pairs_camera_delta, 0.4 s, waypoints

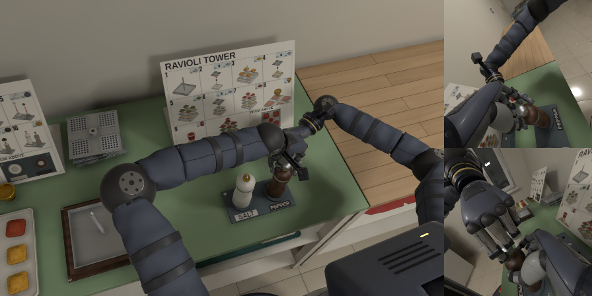R 171 60 1002, -14 99 -8, -99 -14 0, 31, tips 15 15 124, 15 76 126, 6 45 62, -10 43 56, -22 42 51. L 174 42 964, -7 53 85, -78 50 -37, 14, tips 8 -27 125, 22 -67 126, 7 -44 69, -10 -42 62, -22 -40 56. Base. Camera 1015, 7 -52 -85

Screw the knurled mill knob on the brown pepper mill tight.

R: position x=+0 y=+0 z=+0 rotation rx=+0.0 ry=-0.1 rz=+0.0 grip=-15 thumb thumb_x=+1 thumb_y=+19 thumb_z=-3 index index_x=+2 index_y=-18 index_z=-4 middle middle_x=+0 middle_y=-1 middle_z=+1 ring ring_x=+0 ring_y=+0 ring_z=+0 little little_x=+1 little_y=+0 little_z=+0 | L: position x=+0 y=+0 z=+0 grip=-14 thumb thumb_x=+8 thumb_y=-15 thumb_z=-3 index index_x=-6 index_y=+15 index_z=-3 middle middle_x=+0 middle_y=+0 middle_z=-1 ring ring_x=+0 ring_y=+0 ring_z=+0 little little_x=+1 little_y=+0 little_z=-1
